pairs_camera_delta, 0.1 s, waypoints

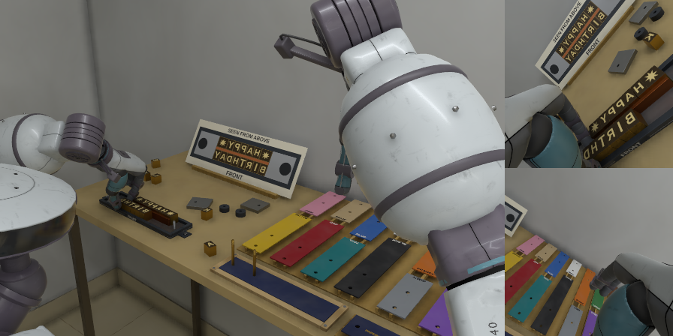R 173 1 725, -1 92 38, 64 -29 71, 119, tips 21 -14 152, 30 130 154, 6 130 155. L -320 78 1196, -24 77 59, -57 37 -73, 9, tips 21 -38 153, 23 -79 156, 9 -55 79. Base. Camera 562, 1 -92 -38

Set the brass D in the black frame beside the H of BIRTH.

R: position x=+0 y=+0 z=+0 | L: position x=+0 y=+0 z=+1 rotation rx=-0.6 ry=+0.1 rz=+0.0 grip=+1 thumb thumb_x=+0 thumb_y=+1 thumb_z=+0 index index_x=+0 index_y=+0 index_z=-1 middle middle_x=+0 middle_y=+0 middle_z=+0 | base forward=+0 left=+0 turn_left=+0.0
